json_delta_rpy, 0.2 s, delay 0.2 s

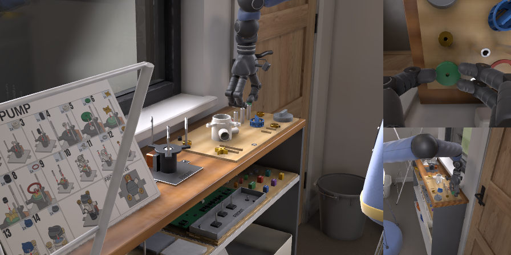R 726 -330 897, -1 -1 -100, 3 100 -1, 34, tips 0 -29 159, 15 27 160, -15 28 160. Camera -175 1274 1427, 54 -78 -32, -82 -57 0

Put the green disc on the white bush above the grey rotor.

{"arm": {"position": {"x": -1.7, "y": 11.4, "z": 20.6}, "grip": 0.12}}
